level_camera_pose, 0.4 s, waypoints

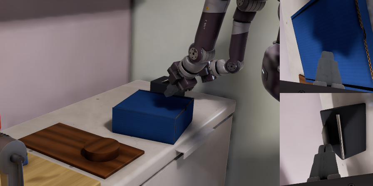R 227 428 1637, -78 36 52, 30 93 -20, 0. L 118 401 1274, -36 77 53, 47 64 -61, 0. Base. Camera 555, 1 30 95, 100 -4 0
R557607659422536552530593480000 L529600568464577553547564439000 B500500500

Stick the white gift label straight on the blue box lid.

R555596648422536552530593480000 L519600569481571568524570433000
